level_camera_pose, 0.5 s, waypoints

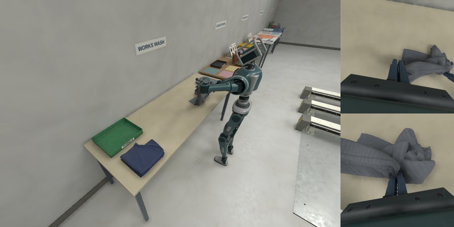R 519 1037 1743, -60 79 8, 14 0 99, 4. L 296 858 1508, -40 83 40, 72 1 69, 4. Base. Camera 1110, -1 62 78, 100 2 0
R630759686440579508514500599004 L574714627460583540572501569004 B500500500

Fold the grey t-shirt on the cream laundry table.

R638771679443582508514501599000 L582723626467588533572501569006
